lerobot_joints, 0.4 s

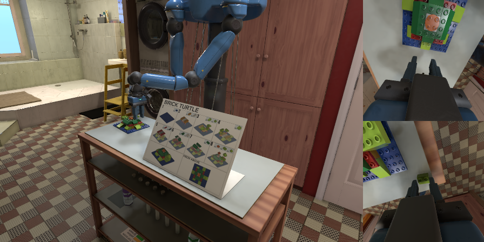R joints 22 -7 110 0 -103 -12, 367 -328 50, -1 1 -100, -16 -99 -1, 31. L joints -38 31 69 0 -99 -55, 501 -117 103, 0 0 -100, -100 6 0, 35. Torso joints 760. Base. Camera 1258 892 554, -70 -62 -36, -66 75 0
{"right_j1.pos": 21.6, "right_j2.pos": -7.1, "right_j3.pos": 109.9, "right_j4.pos": 0.3, "right_j5.pos": -103.3, "right_j6.pos": -12.4, "right_grip.pos": 33, "left_j1.pos": -38.2, "left_j2.pos": 30.6, "left_j3.pos": 68.8, "left_j4.pos": 0.1, "left_j5.pos": -99.2, "left_j6.pos": -55.2, "left_grip.pos": 37, "t1.pos": 759.6, "forward.pos": 0.0, "left.pos": 0.0, "turn_left.pos": 0.0}

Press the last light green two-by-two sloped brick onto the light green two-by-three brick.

{"right_j1.pos": 21.4, "right_j2.pos": -7.6, "right_j3.pos": 108.5, "right_j4.pos": 0.3, "right_j5.pos": -101.1, "right_j6.pos": -12.2, "right_grip.pos": 15, "left_j1.pos": -38.2, "left_j2.pos": 30.7, "left_j3.pos": 68.8, "left_j4.pos": 0.2, "left_j5.pos": -99.2, "left_j6.pos": -55.2, "left_grip.pos": 37, "t1.pos": 759.5, "forward.pos": 0.0, "left.pos": 0.0, "turn_left.pos": 0.0}
